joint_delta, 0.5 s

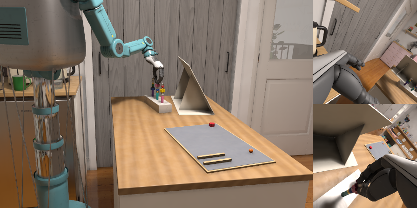R joints 23 9 11 74 -32 -108 102, 391 -453 156, 0 1 -100, -56 -83 -1, 4, tips 12 38 123, 24 55 124, 6 59 125. L joints -19 29 20 111 96 -67 12, 326 253 298, -8 -92 -37, -99 4 12, 96, tips 15 12 123, 21 -106 124, 4 -106 125. Torso joints 585. Base. Camera -1132 -957 463, 91 31 -27, 32 -95 2

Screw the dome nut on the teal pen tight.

R620487594321463448711496t507514495i498495498m499492496 L500500501499501499499500t500500500 B500500500
